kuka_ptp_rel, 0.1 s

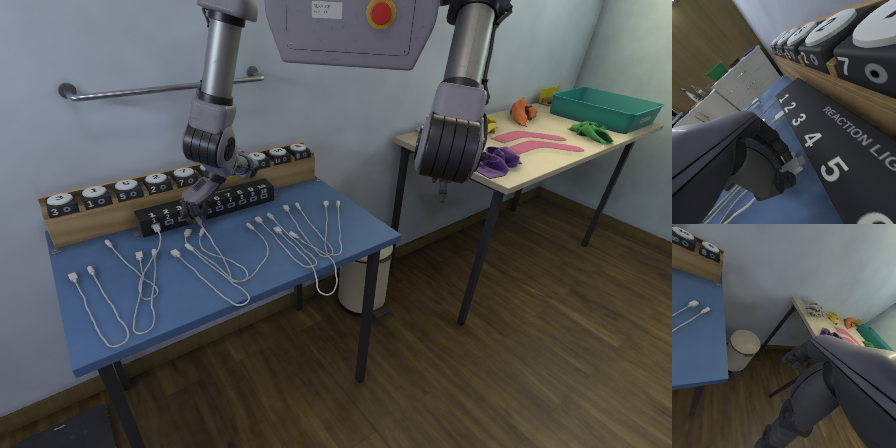R joints -52 -8 136 0 -47 -8, 190 -250 205, 0 0 -100, 100 0 0, 96, tips 15 -12 123, 26 105 124, 5 106 125, -16 106 122, -40 102 103. L joints -18 12 80 -16 -90 137, 173 456 38, -3 2 -100, 68 -73 -3, 11, tips 14 -34 124, 22 -60 125, 5 -60 125, -12 -43 55, -28 -40 51. Torso joints 641. Base. Camera -812 -65 695, 84 8 -54, 12 -99 4

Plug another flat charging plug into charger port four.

L: PTP_REL {A1 0.39, A2 0.15, A3 -0.30, A4 0.02, A5 0.04, A6 -0.32}
L: GRIP(0.2)
